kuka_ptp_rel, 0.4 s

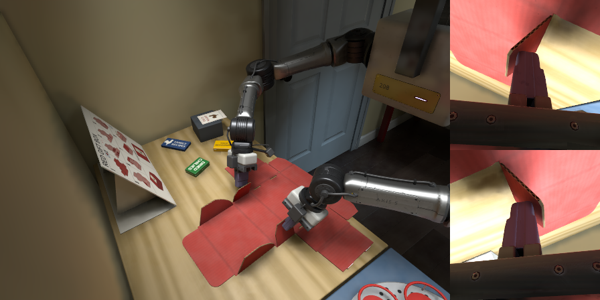R joints 78 31 -88 80 79 -58 48, 662 -124 66, 32 32 -89, -8 95 31, 0. L joints 77 29 -87 85 69 -61 68, 644 87 67, 36 -27 -89, -8 95 -32, 0. Torso joints 395. Base. Camera 974 414 694, -35 -70 -62, -85 51 -10

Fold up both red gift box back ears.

R: PTP_REL {A1 -0.10, A2 -6.66, A3 -4.19, A4 -2.65, A5 -7.78, A6 -2.99, A7 5.83}
R: GRIP(0.5)
L: PTP_REL {A1 0.15, A2 -8.08, A3 -4.09, A4 -6.45, A5 -3.79, A6 -3.90, A7 1.99}
L: GRIP(1.2)
